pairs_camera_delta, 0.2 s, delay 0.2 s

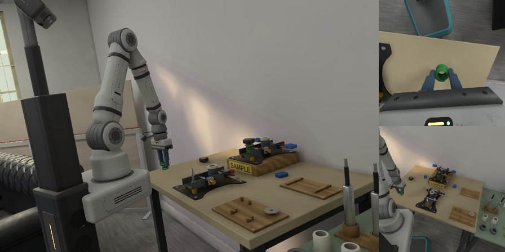R -119 180 1413, 13 98 14, -65 -2 76, 33. Base. Camera 417, -14 -98 -13

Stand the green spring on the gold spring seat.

position x=+61 y=-28 z=-97 rotation rx=+0.2 ry=+5.1 rz=+0.3 grip=-32 | base forward=+0 left=+0 turn_left=+0.0
